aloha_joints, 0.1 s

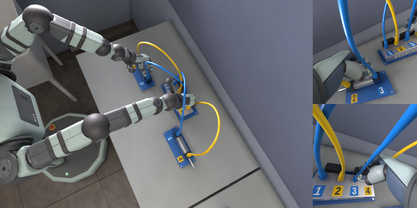R joints 112 2 6 49 4 -19 30, 759 -175 107, 19 37 -91, 89 -45 1, 15, tips 13 25 105, 21 52 107, 5 54 105, -8 34 54. L joints 128 -5 22 84 13 0 30, 647 23 110, 11 -39 -91, -97 -26 -1, 15, tips 12 -25 105, 21 -52 107, 6 -53 105, -8 -34 55. Torso joints 658. Base. Camera 452 -400 1009, 17 26 -95, 91 -42 5
[2.235, -0.087, 0.384, 1.463, 0.231, -0.004, 0.517, 0.19, 0.012, -0.025, 0.105, 0.021, -0.052, 0.107, 0.006, -0.053, 0.105, -0.008, -0.034, 0.055, 1.953, 0.027, 0.111, 0.861, 0.072, -0.324, 0.530, 0.18, 0.013, 0.025, 0.105, 0.021, 0.052, 0.107, 0.005, 0.054, 0.105, -0.008, 0.034, 0.054, 0.658, 0.000, 0.000, 0.000]

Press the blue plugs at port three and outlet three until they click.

[2.283, -0.044, 0.372, 1.544, 0.213, 0.018, 0.499, 0.33, 0.012, -0.019, 0.104, 0.020, -0.058, 0.106, 0.005, -0.058, 0.105, -0.008, -0.034, 0.055, 2.025, 0.067, 0.100, 0.982, 0.053, -0.279, 0.509, 0.32, 0.013, 0.021, 0.105, 0.020, 0.058, 0.106, 0.005, 0.058, 0.105, -0.008, 0.034, 0.056, 0.658, 0.000, 0.000, 0.000]
